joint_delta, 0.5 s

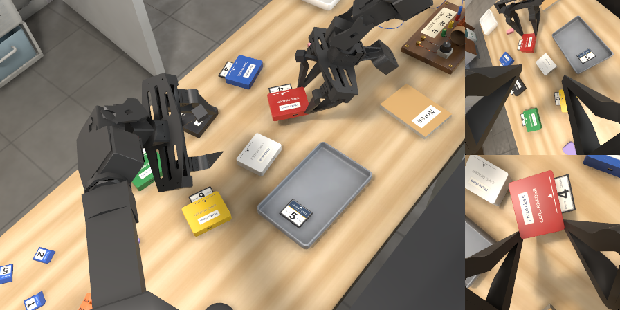R joints 37 24 102 8 28 159, 457 -155 46, 30 31 -90, 78 -62 5, 54. L joints 32 26 77 44 62 55, 455 79 189, -5 -69 -72, -65 57 -50, 56. Camera 81 352 790, 44 -36 -82, -74 -66 -11

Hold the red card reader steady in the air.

R546481478386535467490 L505504503507495457499
